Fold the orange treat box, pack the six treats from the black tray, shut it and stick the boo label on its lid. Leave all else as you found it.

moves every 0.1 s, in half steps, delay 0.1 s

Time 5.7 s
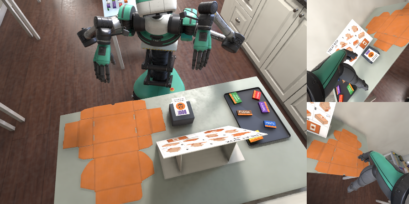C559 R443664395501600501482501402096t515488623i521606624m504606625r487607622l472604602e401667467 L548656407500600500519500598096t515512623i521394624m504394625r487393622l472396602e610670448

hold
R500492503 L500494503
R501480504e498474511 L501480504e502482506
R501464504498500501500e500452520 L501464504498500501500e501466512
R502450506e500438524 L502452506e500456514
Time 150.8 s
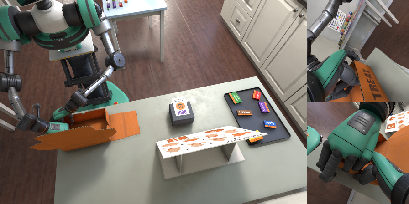C559 R372723338484598494597517519006t514526624i523546624m506548625r490543556l478541551e304679394 L368718353480592465598521501060t515491624i524416625m506416625r490460565l479461560e438692440

Rt502512497i499499500
Rt501512497m500499499 Lr500500508
Rt501511498
Rm500499500
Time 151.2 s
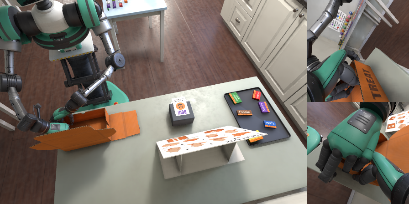C559 R372724338484598494597517519008t514526624i523548625m506549624r490543556l478541551e304679394 L368718353480592465598521501060t515491624i524416625m506416625r490460565l479461560e438692440

R500508497t501508498i500498499 Lr500501507
R499502496500500497500t500503500i500499500 L501542502
R498494494501500494500t500499500i500501500m500501500
R497490492500500493500i500501500m500501499
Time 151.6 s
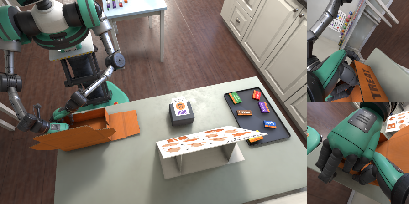C559 R372724338484599494597517519009t514525625i524548625m506549625r490543556l478541551e304679394 L368718353480591465598522501060t515491624i524416625m506416625r490460566l479461560e438692440

R494486492500500493500t500499499i500501500m500502499
R494486492501500494500t500498499i500501499m500502499 Lr500501506
R497486492501500494500t500495500i500505500m500507500r500499501l500499501 Lr500501505
R494492492501500494500t501492500i500517499m500518500r500498504l500499504
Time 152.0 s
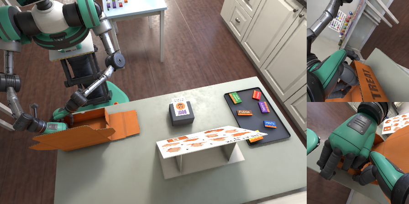C559 R372721337489599494597512519014t514523624i525552626m506552624r490543556l478541551e302679394 L368718353480592465598521501060t515491624i524416625m506416625r490460567l479461560e438692440

R491500494502498496500t501495500i498522498m500519500r500499503l500499503
R489504495502498496500t501499500i498520497m500512501r500499506l501499506
R489504495t500503500i497514498r500499505 Lr499500505
R489504495500500497500t500505500i500502501r500499505l501499504
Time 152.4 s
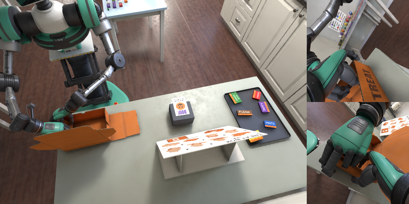C559 R370719337493600494598508520041t515517624i523575623m506571625r490541562l478540556e300680395 L368718353480592465598521501060t515491624i524416625m506416625r491461566l479461560e438692440

R489504495502500496500t500505500i501495502r500500502
R489504495i501492502m500498500r500500502 Lr500500505
R489502495500500497500m500497500
R494502495
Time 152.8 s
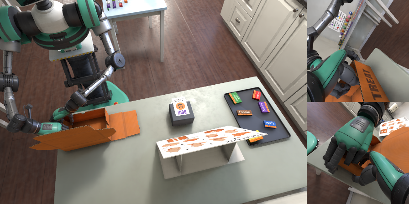C559 R368719337495600495598506520035t515523624i523573625m506572626r490540565l479539559e298680395 L368718353480592465598521501060t515491624i524416625m506416625r490461566l479461560e438692440

Ri500497500m500497499 Lr500500505
Rm500497499
Rm500497499
hold
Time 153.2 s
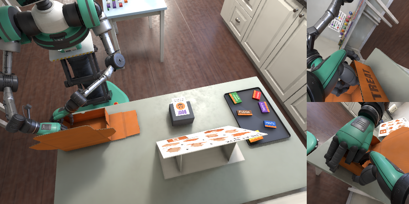C559 R368719336496600495598505520033t515523624i524571626m506571626r490540566l479539559e298680395 L368718353480592465598521501060t515491624i524416625m506416625r490460565l479461560e438692440

Rt500502500m500498500 Lr500500505
R497504495t500504500i500499500m500499500
R495504493t500504500
R495504493t500504500m500500499
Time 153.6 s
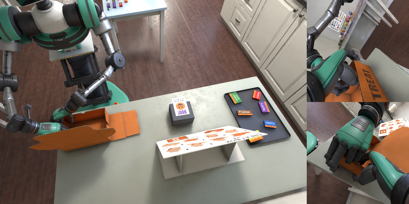C559 R367719336496600495598505520030t515526624i524571626m506571626r490540566l479539559e298680395 L368718353480592465598521501060t515491624i524416625m506416625r490460565l479461560e438692440

R495504493t500504500
R495504493t500504500
R495506493t500504500 Lr499501505
R495506493t500503500m500499500
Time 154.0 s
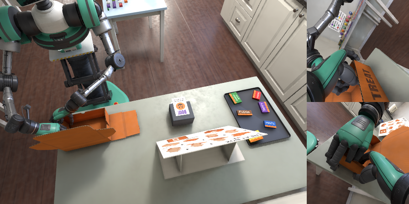C559 R367719336496600495598505520027t515530624i524572626m506572625r490540566l479539559e298680395 L368718353480592465598521501060t515491624i524416625m506416625r490460565l479461560e438692440

R495506493t500503500m500500501
R497510495t500503500m500500501
R497516495t500503500m500499500
R494522495t500503500m500499499
